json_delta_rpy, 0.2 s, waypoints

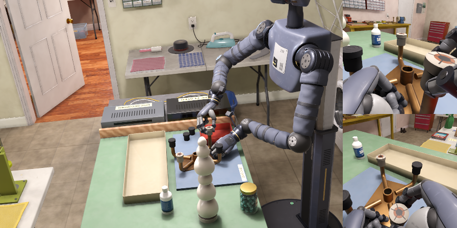R 462 -19 120, -2 57 -82, 100 5 1, 21, tips 14 30 124, 25 64 125, 7 67 125, -10 41 57, -22 41 52. L 484 29 25, 62 -35 -70, -66 -72 -23, 0, tips 21 -44 80, 17 -48 124, 6 -44 74, -10 -40 66, -22 -39 60. Base. Camera 970 1710 1174, -17 -87 -47, -97 24 -10

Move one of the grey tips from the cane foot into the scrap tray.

{"right": {"position": {"x": 3.8, "y": -0.2, "z": -1.8}, "rotation": {"roll": 0.1, "pitch": 0.4, "yaw": 0.1}, "grip": 0.06, "thumb": {"thumb_x": 6.4, "thumb_y": 32.1, "thumb_z": -14.0}, "index": {"index_x": -4.0, "index_y": -18.3, "index_z": -6.8}, "middle": {"middle_x": -1.2, "middle_y": -18.8, "middle_z": -8.0}, "ring": {"ring_x": 0.0, "ring_y": 2.0, "ring_z": -1.0}, "little": {"little_x": 0.0, "little_y": 1.0, "little_z": -1.0}}, "left": {"position": {"x": -1.4, "y": 1.2, "z": -26.8}, "rotation": {"roll": 0.9, "pitch": 2.8, "yaw": -0.1}, "thumb": {"thumb_x": 0.0, "thumb_y": -0.2, "thumb_z": -0.2}, "index": {"index_x": -2.0, "index_y": -3.0, "index_z": 1.0}, "middle": {"middle_x": -0.1, "middle_y": -0.4, "middle_z": 0.4}, "ring": {"ring_x": 0.0, "ring_y": 0.0, "ring_z": -0.3}, "little": {"little_x": 0.0, "little_y": 0.0, "little_z": -0.1}}}
